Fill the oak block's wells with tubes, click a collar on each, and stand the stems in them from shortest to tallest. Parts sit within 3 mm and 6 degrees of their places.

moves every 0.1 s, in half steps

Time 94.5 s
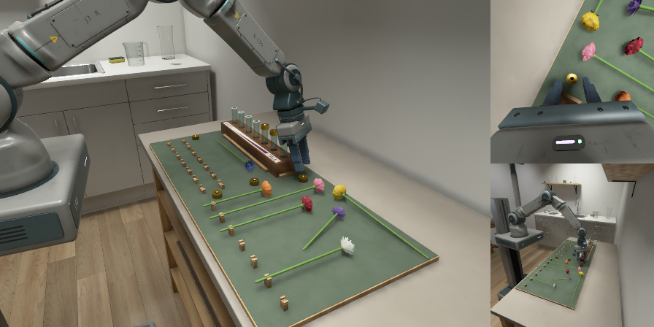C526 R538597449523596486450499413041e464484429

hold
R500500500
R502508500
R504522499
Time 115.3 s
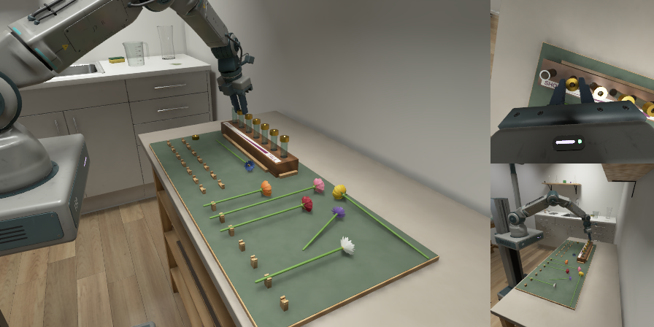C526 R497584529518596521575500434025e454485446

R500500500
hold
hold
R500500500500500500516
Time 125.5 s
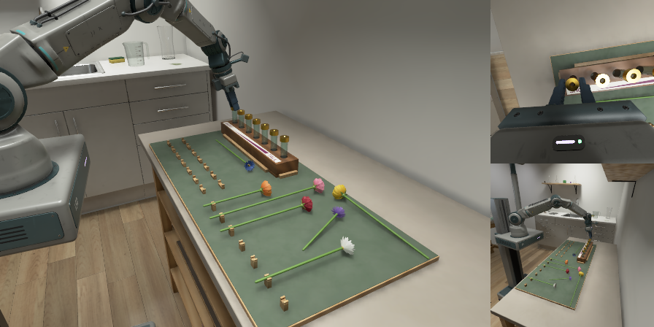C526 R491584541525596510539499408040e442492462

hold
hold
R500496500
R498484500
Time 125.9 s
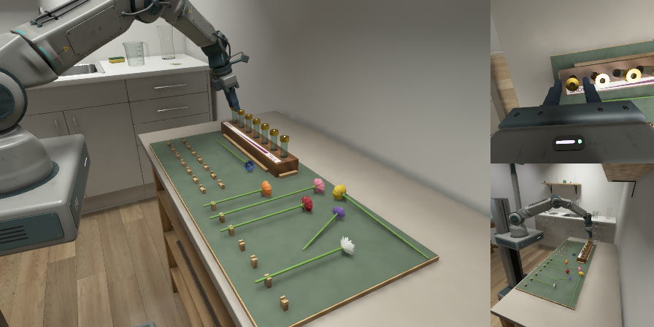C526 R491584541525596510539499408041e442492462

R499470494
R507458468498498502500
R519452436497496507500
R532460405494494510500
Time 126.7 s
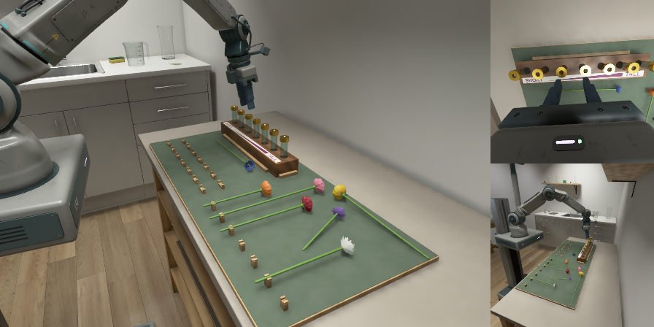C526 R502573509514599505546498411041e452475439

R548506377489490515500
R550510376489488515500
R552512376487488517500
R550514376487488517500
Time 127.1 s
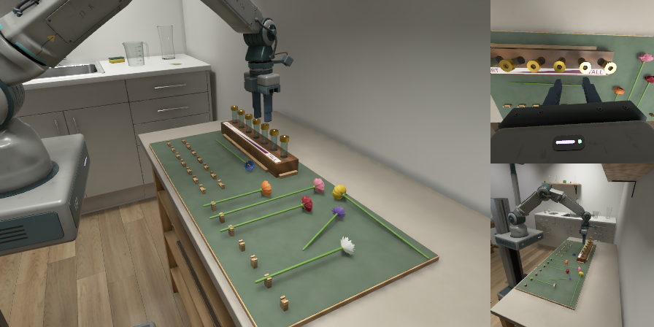C526 R514575479501600497555497417041e460475424

R550516376489488515500
R550518376489488515500
R550520376487488517500e538536449
R551522378487488517500e538542451
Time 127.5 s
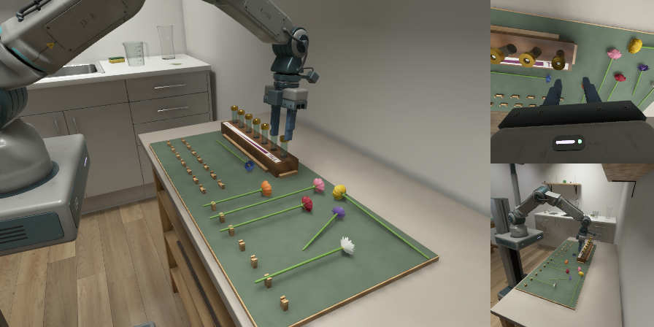C526 R525579452490599488563497422041e467480413

R551524378489488515500e535544455
R551526378489490513500
R549528378489490513500
R549532380490490512500
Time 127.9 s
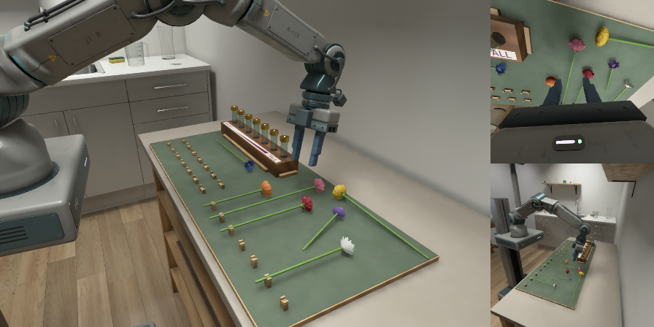C526 R536585426481596480569499428041e474490403

R547536381490490512500
R544540386492492510500
R539542397493494508500
R526540424495494505500
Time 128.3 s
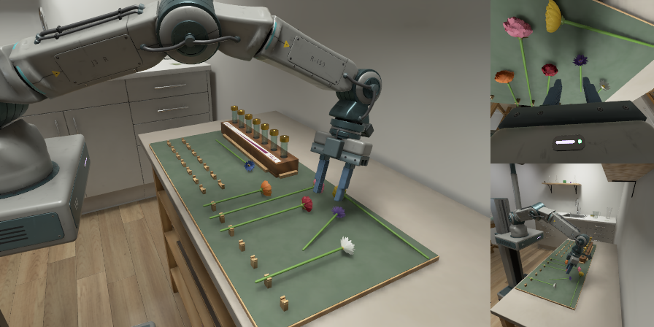C526 R545593402475593474573501432041e480504397

R513534458497496503500
R505518485
R501504496498500500500
hold
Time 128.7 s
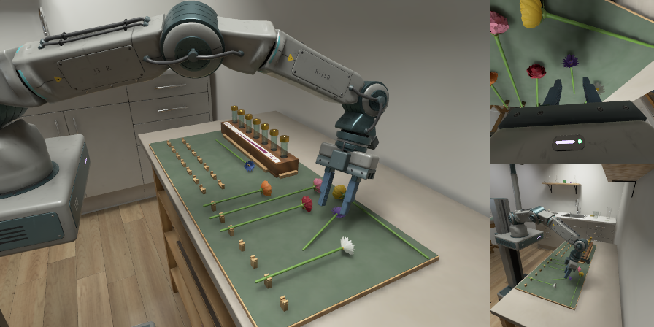C526 R546597399474592472574501433041e481510396

hold
R498514498500500500476
R495528495
R494536493
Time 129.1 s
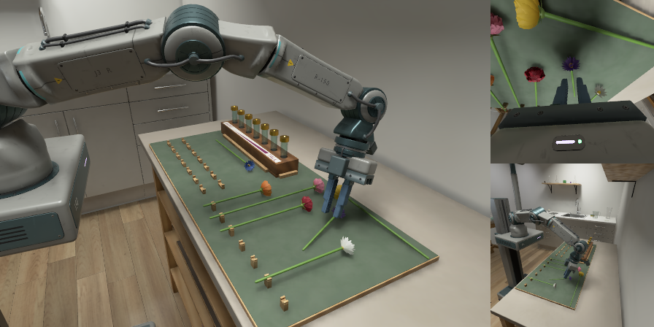C526 R545600399474592472574501433017e482511396

R497532495
R497522497
R500512498
R500506500
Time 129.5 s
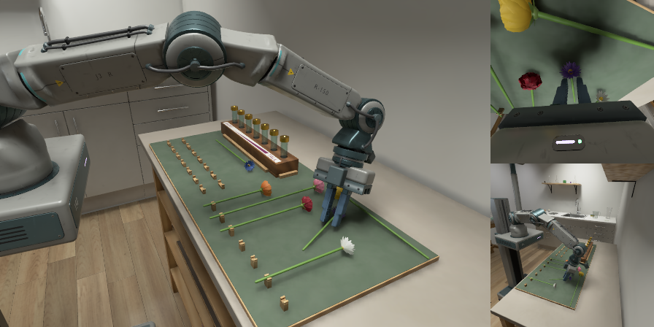C526 R545605398474592472574501433017e482513395

hold
hold
hold
R500500500500500500483
hold
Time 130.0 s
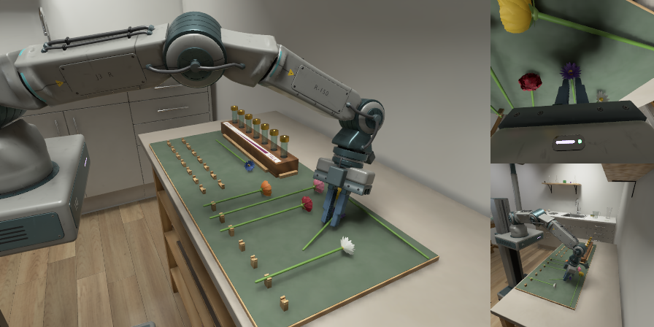C526 R545605398474592472574501433004e482514395

hold
hold
R500492500
R498480500502500500500
R493460516505500497500e491456486
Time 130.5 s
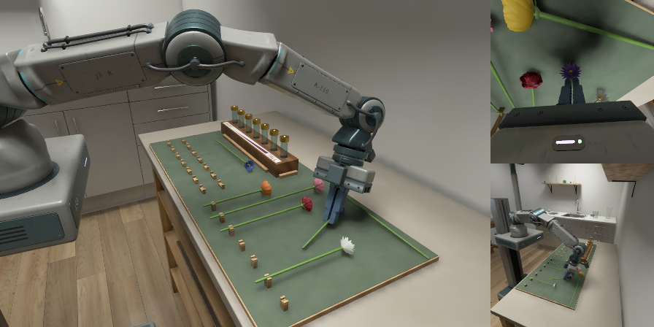C526 R545603398474592472574501433003e482512395

R484440540509498494500
R474428567514496491500
R465428592522494489500
R460430605526494486500
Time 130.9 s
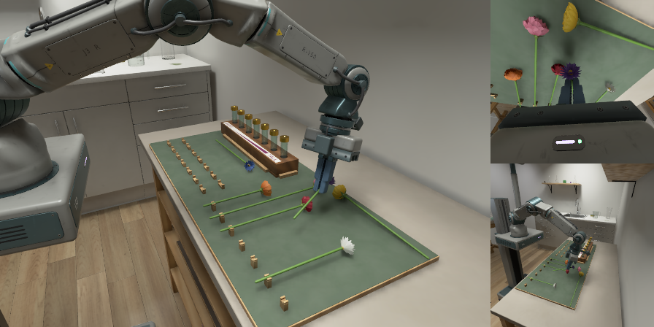C526 R541591408480596479576502435003e477494393

R456436614527492484500
R455440621531492483500
R454444623533492482500e459434489
R455448621535492482500
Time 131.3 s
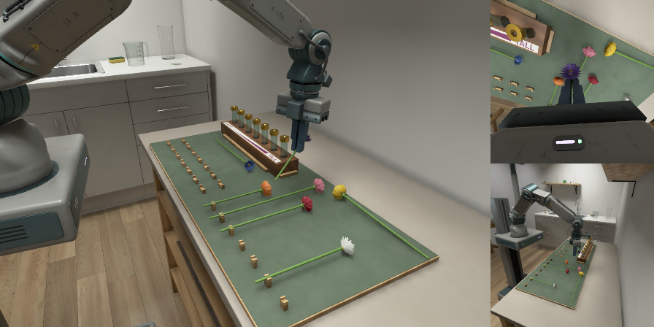C526 R530576437495600502580506441003e467476393

R454450623536490480500
R455452627538490479500
R453454627538490479500
R455458627538490479500
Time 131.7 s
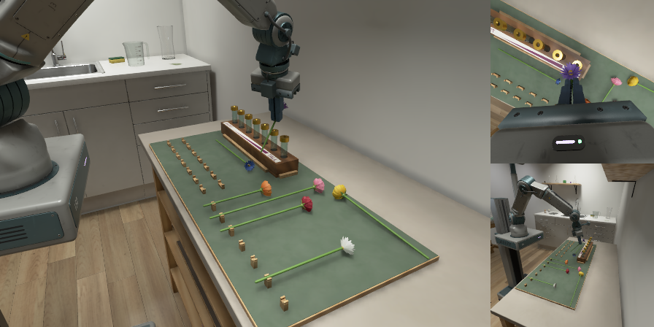C526 R520566464509595529585508448003e460466393

R453460627538490477500
R453462629538490477500
R453464629536490480500
R453468629534490480500
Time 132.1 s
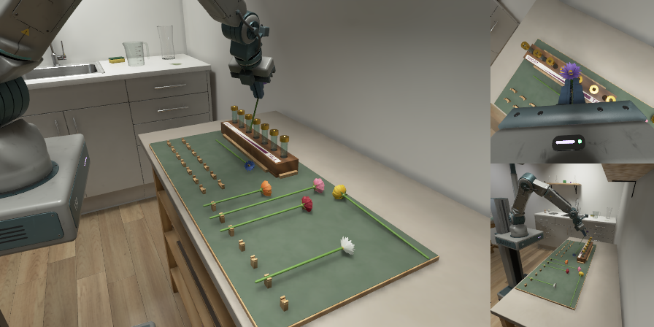C526 R510557492520581555590507457003e456463397

R451470630534490480500
R451472632533492482500
R451478630531494483500
R453486627527494484500
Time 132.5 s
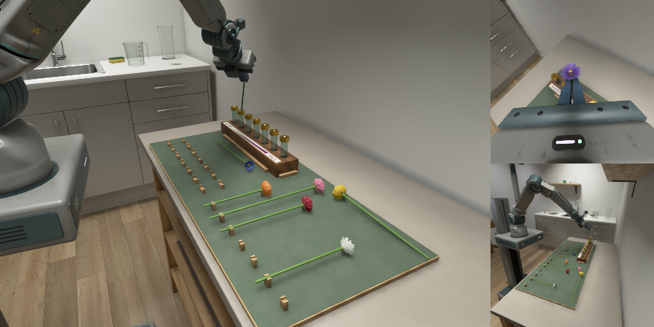C526 R501552516525565572593505463003e455464411

R453494621522494487500
R463504599516496490500
R477514564513498493500
R489516531507498496500
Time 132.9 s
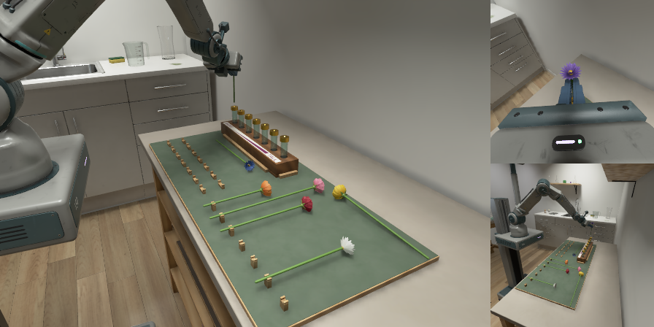C526 R491553541528550582594501467003e452468427

R498510511
hold
hold
hold
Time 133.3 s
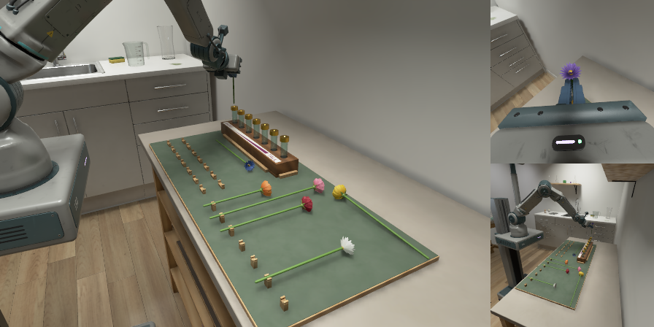C526 R491554543528549583595501468003e453469428

R500506498500500498509
R500514498
R498524500
R500534500
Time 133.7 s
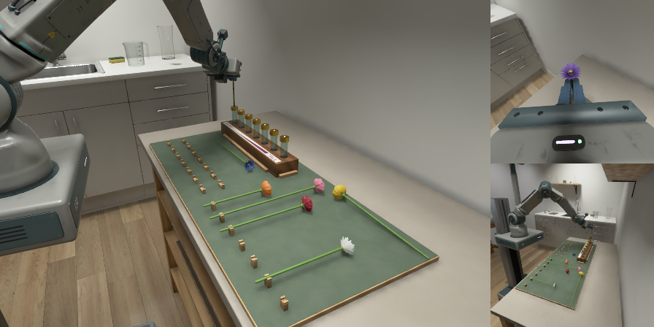C526 R490558542528549583595500468004e453471430

R500546500
R500556498
R500562500
R500562500
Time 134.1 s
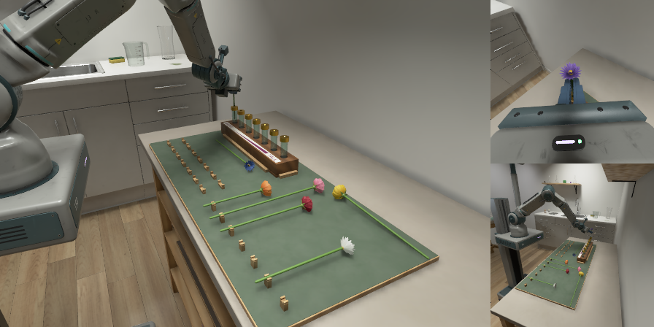C526 R490570542528549583595500468004e457477433

R500554500
R500542498
R500528498
R500516500
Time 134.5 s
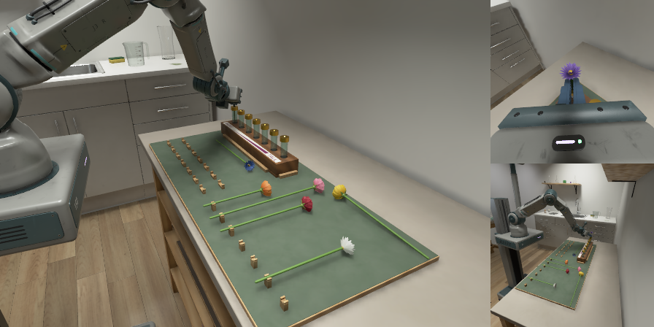C526 R490578542528549583595500468004e460483436

R500506500
hold
hold
hold
R500500500500500500513
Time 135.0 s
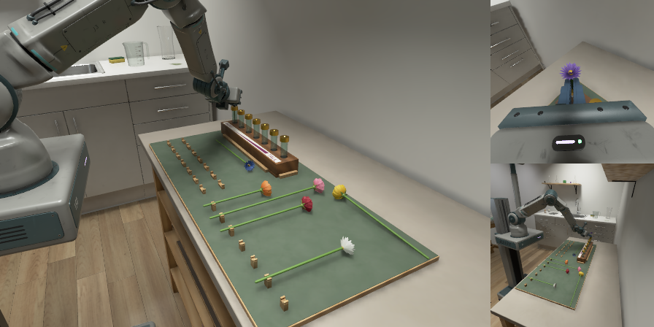C526 R490579542528549582595500468004e460484436

hold
hold
hold
R499498494
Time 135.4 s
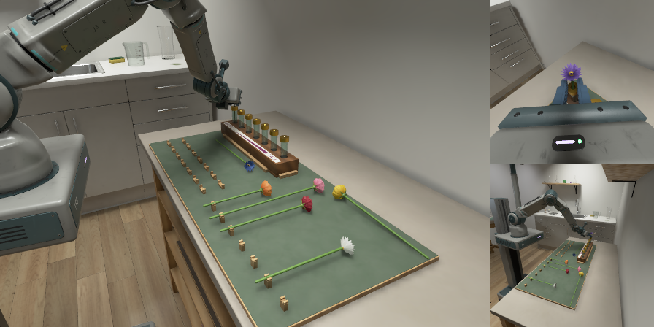C526 R490579542528549582595500468017e460484436

R494494483
R491488459497502503500
R489484431490504508500
R491484404481508516500
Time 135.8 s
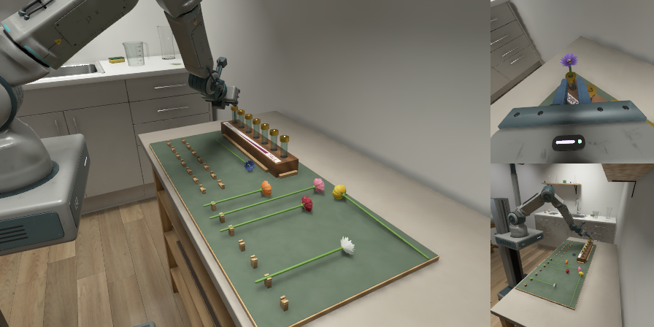C526 R488576531528554579594502466017e459478431

R499490384471514525500
R507500375464516531500
R513506374461518535500
R516508378459520538500
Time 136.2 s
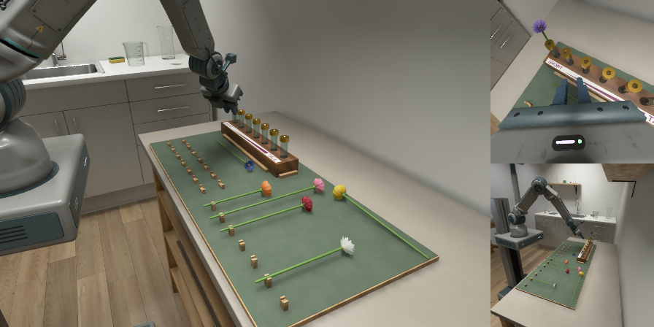C526 R490576505521578559587513452017e454465418

R515510382457520538500
R516512386455518539500
R518514387455520539500
R520514389455520539500
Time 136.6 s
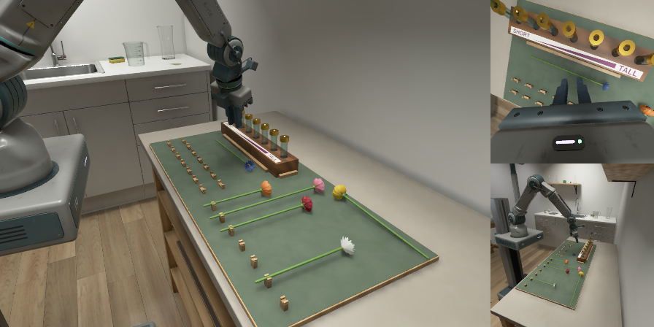C526 R493579480503596529574517436017e452462412

R520516387456520541500
R519520385456520541500
R521524383455522539500e539544501
R521526381455520539500
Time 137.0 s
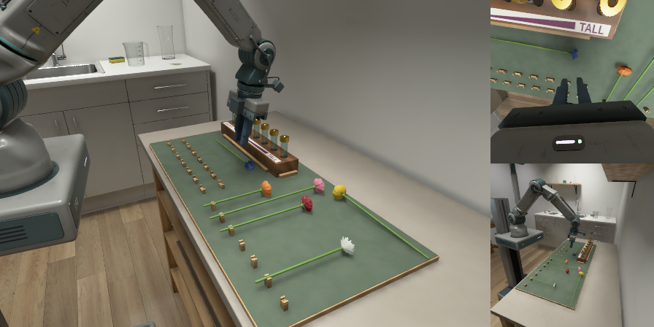C526 R497583456476597499559513420017e458468412

R520530379457520538500
R519536381460518533500
R516544386466514530500
R509544410472510523500
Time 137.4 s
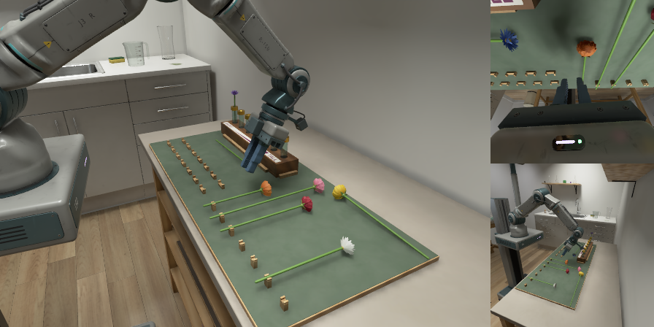C526 R501591431452585478546503411017e469482411

R502538444483508514500
R498524474491504506500
R498512490
R500504498
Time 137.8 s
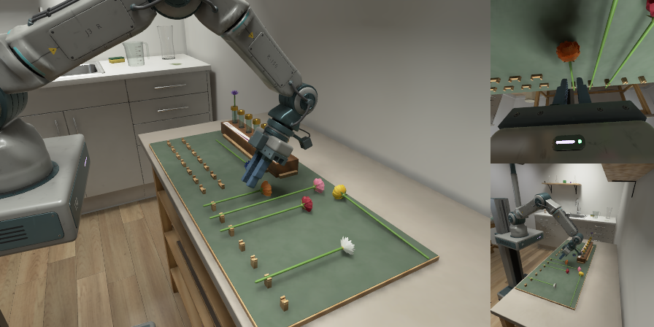C526 R501596426448581475544500410017e472489411

hold
hold
R496514499
R491528496
R491532496
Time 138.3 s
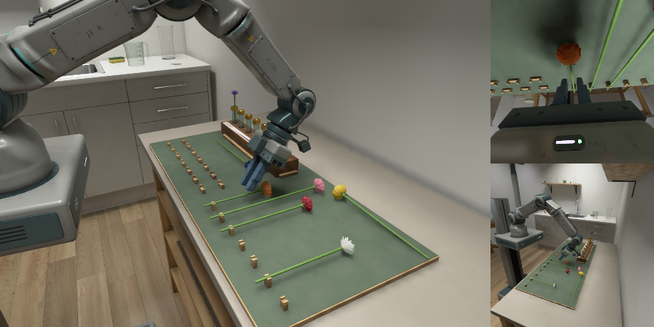C526 R500599425448582475544500410017e473490411

R493528495
R493522497
R496514499
R498506498
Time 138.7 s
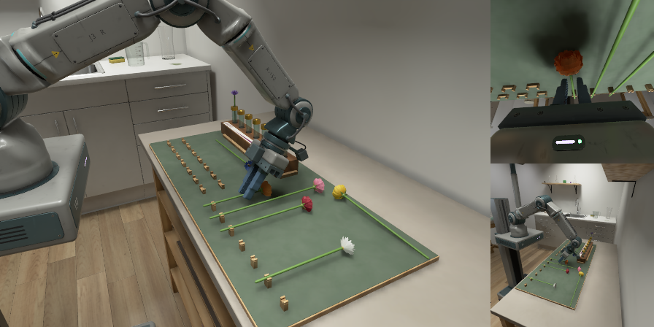C526 R499603425448582475544500410017e474492412

hold
hold
hold
R500500500500500500483
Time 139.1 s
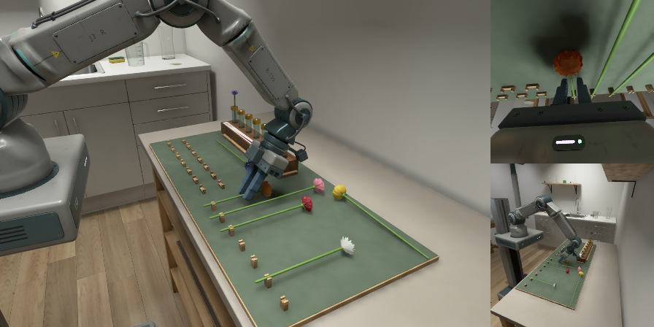C526 R498604424448582475544500410017e474492412

hold
hold
hold
R500492502
R500480502
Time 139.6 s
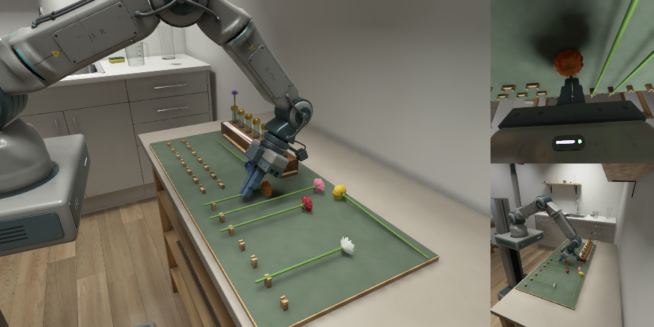C526 R499603425448582475544500410003e474492412

R499462513505498495500
R498442529511496487500
R500426553516494482500
R499420576521492475500
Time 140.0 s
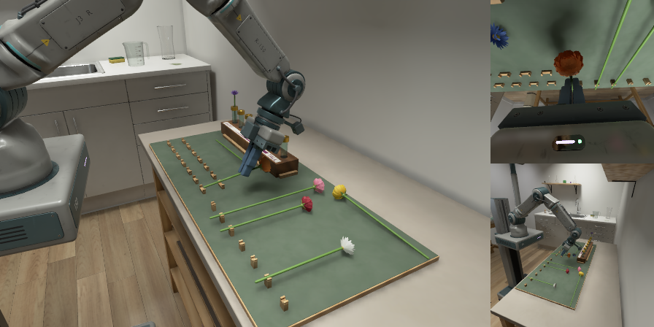C526 R498592431456587479546503412003e468480411

R498422593528488469500
R498424601531488464500e439422491
R499430605534488462500
R500436609536486461500
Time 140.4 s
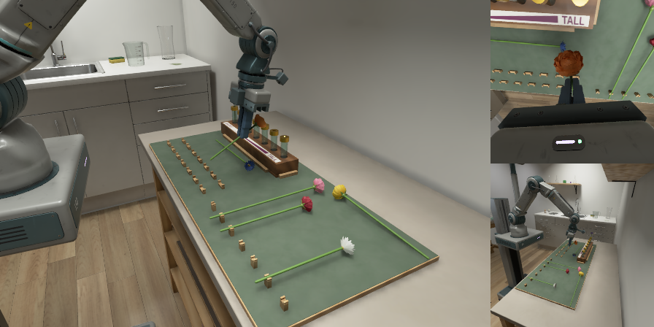C526 R498576452481598497556509417003e455463410

R499440613536484459500
R499442613538486457500
R499446613538486457500
R499450613538486459500
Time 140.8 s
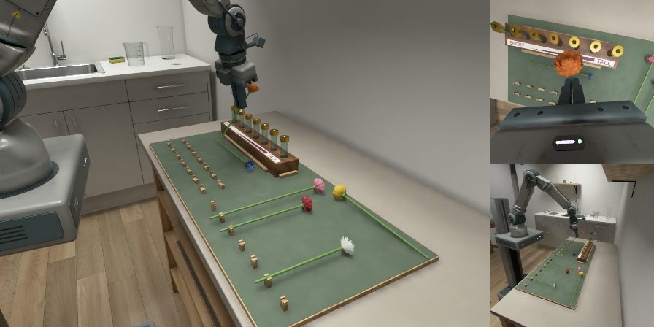C526 R498562480514595527569510428003e443454411

R499454617538486459500
R500458619536486459500
R498462621534486462500
R498466621533488464500
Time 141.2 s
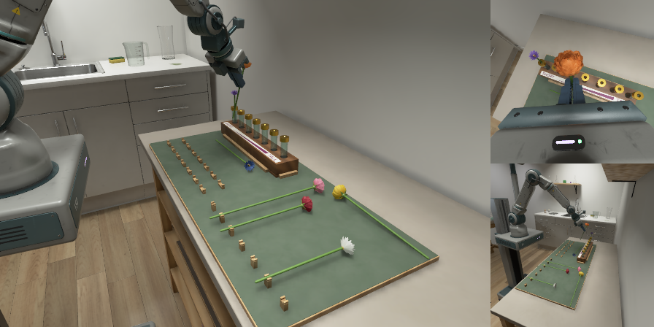C526 R498553506535577553578506438003e437451417

R499476617530490469500
R499488613524492472500
R500502592518494478500
R499516560511496485500
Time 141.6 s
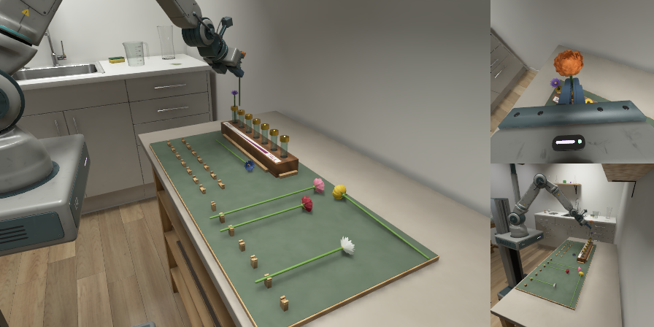C526 R497551527544560566583501444003e432456434

R502518528507498492500
hold
R500504502
hold
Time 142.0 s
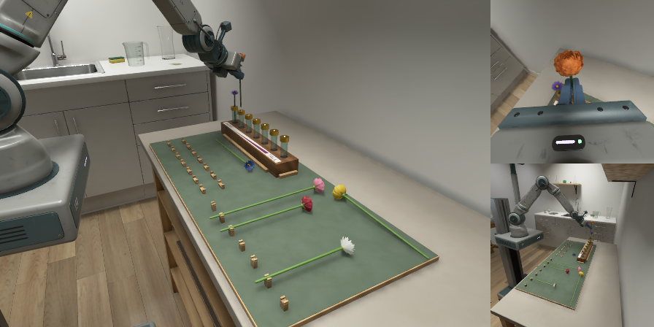C526 R497553530545558568583500444003e432458438

hold
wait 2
R502500498
hold
hold
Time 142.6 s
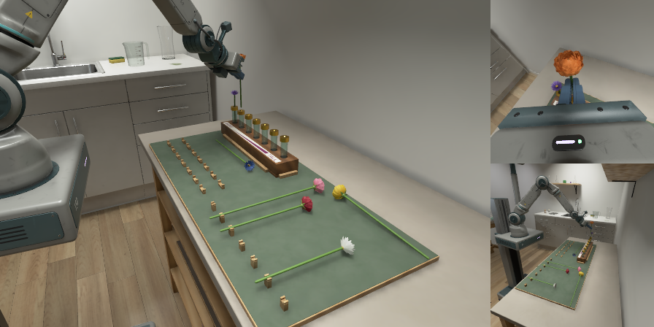C526 R497553529545558568583500444003e433458438

hold
R500508500500500500509
R500516500
R500526500
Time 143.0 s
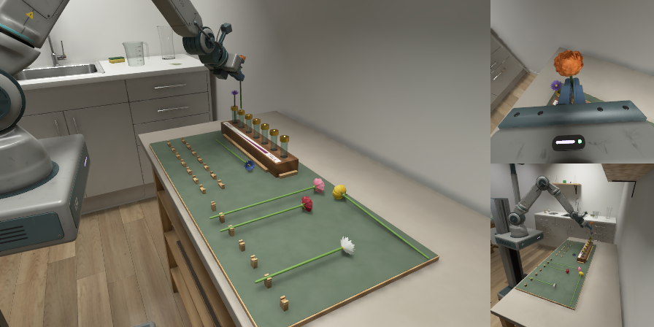C526 R497554529545558568583500444004e433459438

R500534500
R500546500
R500556500
R500562500
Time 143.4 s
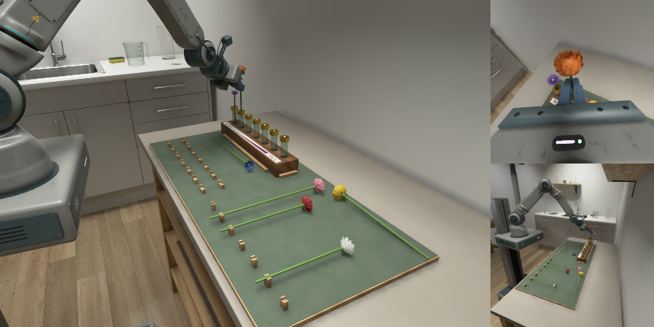C526 R497564529545558568583500444004e436464443

R500562500
R500554498
R500542498
R500528500
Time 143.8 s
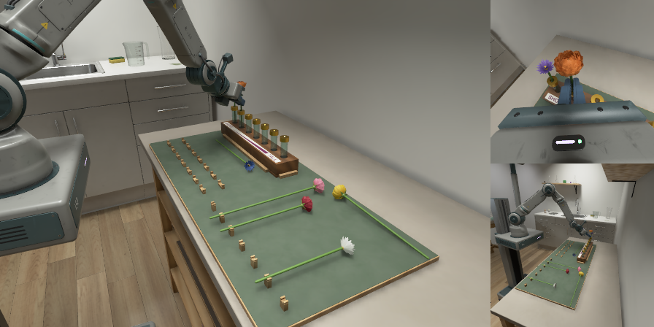C526 R497576529545558568583500444004e439470447

R500516500
hold
hold
R498500500
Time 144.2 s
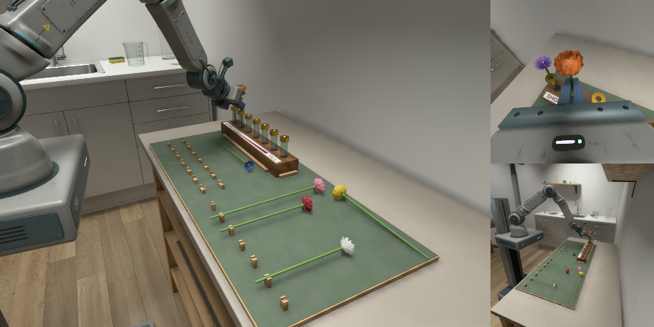C526 R497578529545558568583500444004e440472448

hold
R500500500500500500513
hold
hold
